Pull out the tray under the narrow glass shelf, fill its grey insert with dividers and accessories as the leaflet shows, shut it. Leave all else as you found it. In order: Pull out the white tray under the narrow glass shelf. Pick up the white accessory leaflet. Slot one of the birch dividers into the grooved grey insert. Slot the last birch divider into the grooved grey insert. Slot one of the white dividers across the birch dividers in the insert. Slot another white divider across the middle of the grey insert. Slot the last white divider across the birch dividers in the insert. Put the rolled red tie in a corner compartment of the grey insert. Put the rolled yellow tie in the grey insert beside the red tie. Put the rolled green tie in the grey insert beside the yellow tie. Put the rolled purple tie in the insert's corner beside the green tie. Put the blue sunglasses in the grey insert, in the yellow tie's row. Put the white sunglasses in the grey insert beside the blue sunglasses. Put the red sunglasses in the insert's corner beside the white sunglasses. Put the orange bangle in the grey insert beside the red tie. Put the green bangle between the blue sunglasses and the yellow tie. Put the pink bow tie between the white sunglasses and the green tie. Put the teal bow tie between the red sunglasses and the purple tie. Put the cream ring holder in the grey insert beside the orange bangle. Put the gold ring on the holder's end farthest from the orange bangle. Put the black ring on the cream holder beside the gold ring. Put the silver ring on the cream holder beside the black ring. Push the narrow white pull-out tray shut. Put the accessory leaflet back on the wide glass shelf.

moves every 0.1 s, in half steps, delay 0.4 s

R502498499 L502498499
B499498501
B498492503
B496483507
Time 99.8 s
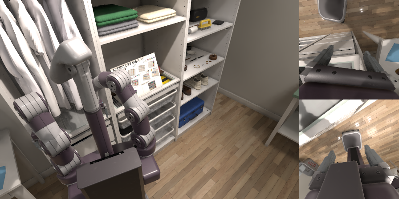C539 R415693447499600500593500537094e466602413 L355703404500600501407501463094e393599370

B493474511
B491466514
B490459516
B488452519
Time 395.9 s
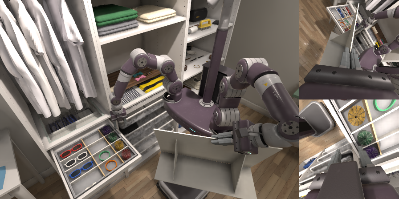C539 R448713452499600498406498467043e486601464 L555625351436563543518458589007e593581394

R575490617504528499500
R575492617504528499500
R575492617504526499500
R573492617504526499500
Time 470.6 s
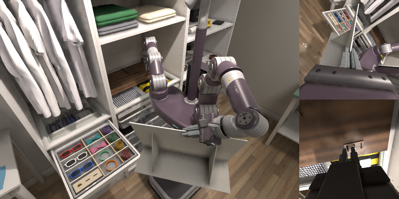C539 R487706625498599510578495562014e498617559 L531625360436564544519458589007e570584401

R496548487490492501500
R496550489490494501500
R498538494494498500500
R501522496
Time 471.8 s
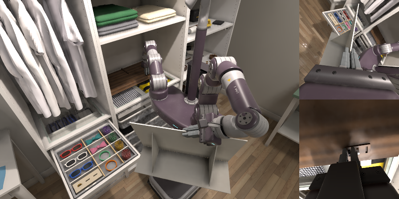C539 R487717623498600503576500565014e498625563 L531625360436564544519458589007e570584402

hold
hold
hold
hold
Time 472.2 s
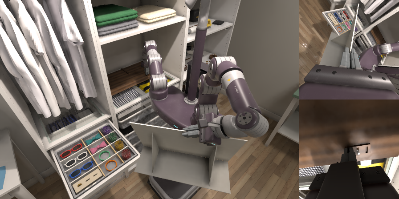C539 R487717623498600502576500565004e498625563 L531625360436564544519458589007e570584402

R500498494
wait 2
R500476494
R501452491
R503432476
R505428465
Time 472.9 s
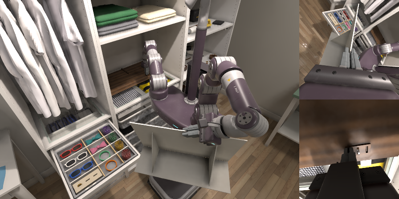C539 R486717623498600503576500565004e498625563 L531625360436564544519458589007e570584402

R504450473
hold
R499498498
hold
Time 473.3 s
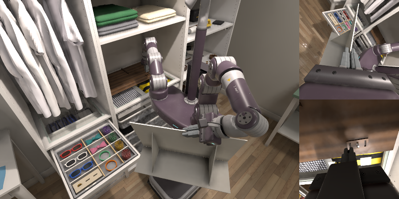C539 R487707620497600503576500565004e498618559 L531625360436564544519458589007e570584401

hold
B507505500
B519514500
B531523499
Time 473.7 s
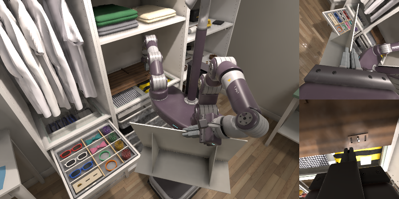C539 R487703618498600502576500565004e499613556 L531625360436564544519458589007e570584401

B539529499
B543532500
B541531500
B533525500
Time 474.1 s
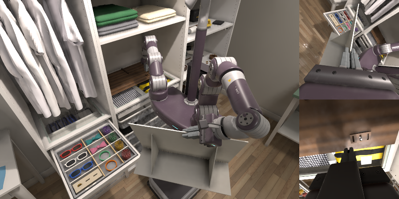C539 R486704613497600502576501565004e498613552 L530624356436564543519459589007e569584397

B522516500
hold
hold
hold
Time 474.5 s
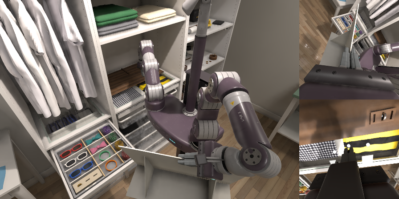C539 R480702589498600503576500565004e492613531 L523626331436563544519458588007e563584376

hold
hold
hold
hold
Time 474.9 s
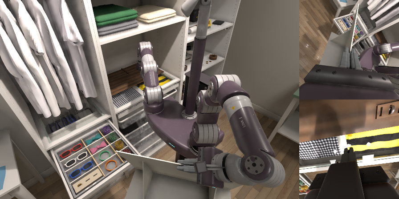C539 R479703586498600502576500565004e491613525 L523625328436564544519458589007e562584370

hold
hold
hold
R515498444500490500500
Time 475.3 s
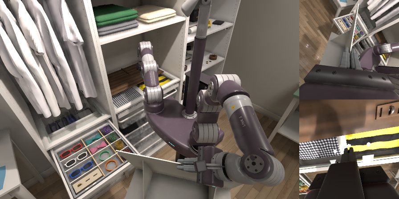C539 R479702586498600503576500565004e491613525 L522625328436563544519458589007e562584370

R531498391500480500500
R538496367500476500500
R538498365497476499500
R532500367497476499500
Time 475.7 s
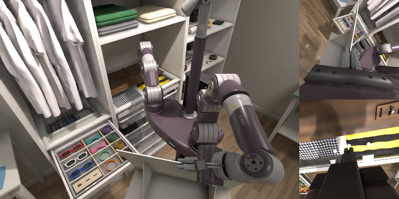C539 R480703582498600502574500567004e491610522 L522625329436564544519458589007e562584370

R524502368497474499500
R510504366497472499500
R493504365497472499500
R470506371496472499500
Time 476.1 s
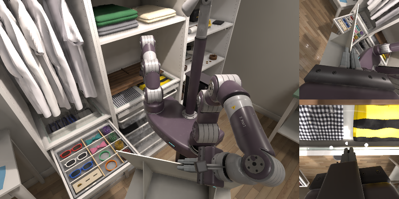C539 R487703558497600503563499578004e495598510 L523625328436563544519458589007e562584370

R449508378496474499500
R429510389498474501500
R415510397498474501500
R414510398496476501500
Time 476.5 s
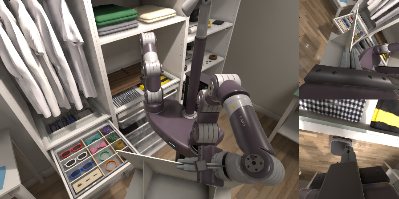C539 R488704530498600503546499589004e496589494 L523625328436563544519458589007e562584370

R417510397497476503500
R426510390497476503500
R432510384497474503500
R441508380497474503500
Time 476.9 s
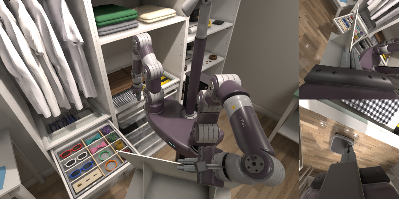C539 R472707507499600502529498596004e489586483 L522625328436563544519458589007e562584370

R448508376496476501500
R452508375494476502500
R453510372494476502500
R453510372496476501500
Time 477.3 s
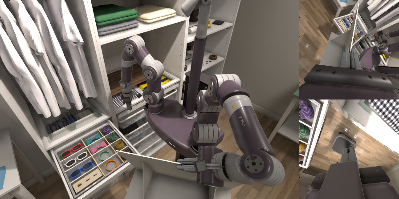C539 R455709480498600502508498600004e477586470 L522625328436563544519458589007e562584370

R452510373496476501500
R450510373494476500500
R450510375496476499500
R448510376496476501500
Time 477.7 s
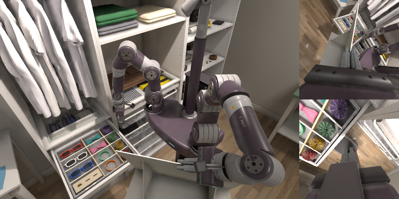C539 R445712453498600502491498600004e470589455 L522625328436563544519458589007e562584370

R448512376496474501500
R446512377496474501500
R446512377496476501500
R446510377496476501500
